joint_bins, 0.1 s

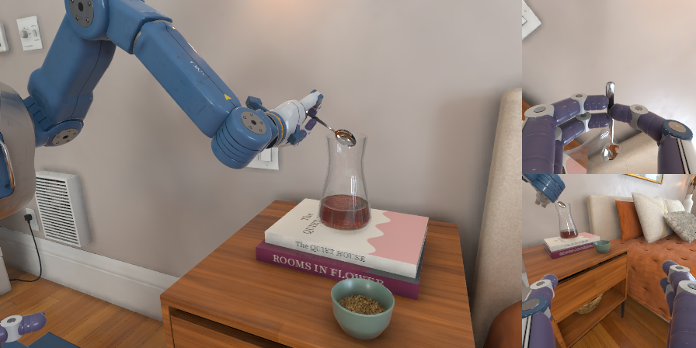R joints 133 34 127 107 -61 -97, 539 -138 121, 65 74 -13, 75 -66 1, 126, tips 0 -75 146, 12 74 147, -12 74 147. L joints 132 -5 87 -92 -85 -80, 627 421 278, 15 99 2, 57 -10 81, 0, tips 0 10 129, 12 -9 129, -12 -5 130. Torso joints 468. Camera 844 -239 361, -44 85 -28, 89 44 -4

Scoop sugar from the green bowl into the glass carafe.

128 128 128 128 128 128 255 128 128 128 128 128 128 128 128 128 128 128 130 125 128 128 0 128 128 128 128 128 128 128 128 128 128
